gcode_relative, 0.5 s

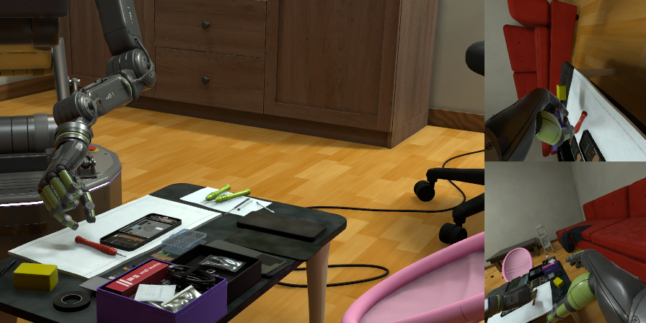R 580 -169 519, 6 86 -50, 97 6 22, 96, tips 15 -12 123, 21 106 124, 4 106 125, -13 107 122, -28 104 102. L 616 125 321, 56 43 -71, -60 80 1, 10, tips 15 -29 124, 15 -65 125, 6 -44 75, -9 -40 66, -21 -39 60. Camera 1878 70 796, -93 25 -28, 25 97 2

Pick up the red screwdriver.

T2 G91 G1 X4.1 Y4.2 Z-32.2 A0.0 B0.0 C0.0 S11.1
